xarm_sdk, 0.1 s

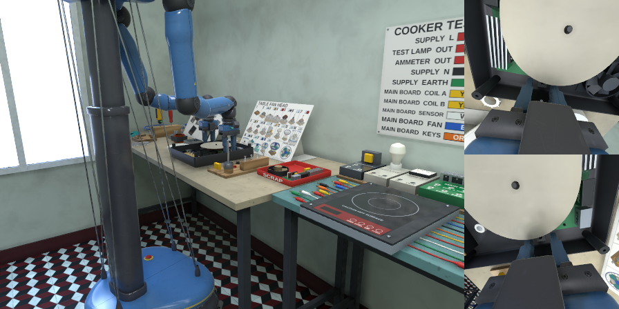R 413 -143 57, 0 0 -100, 97 -24 0, 36. L 459 51 54, 0 0 -100, -97 23 0, 36. Base. Camera -730 -1200 412, 72 65 -24, 67 -74 -2
right.set_servo_cartesian([412.8, -143.4, 56.6, -180.0, -0.1, 76.3])
right.set_gripper_position(324)
left.set_servo_cartesian([459.2, 50.8, 53.9, -179.9, 0.1, -103.5])
left.set_gripper_position(324)
base.move(0.0, 0.0, 0.0)

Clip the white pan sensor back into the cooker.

right.set_servo_cartesian([408.0, -140.2, 86.8, -180.0, -0.1, 73.8])
right.set_gripper_position(360)
left.set_servo_cartesian([458.6, 53.0, 81.0, -179.9, 0.1, -103.5])
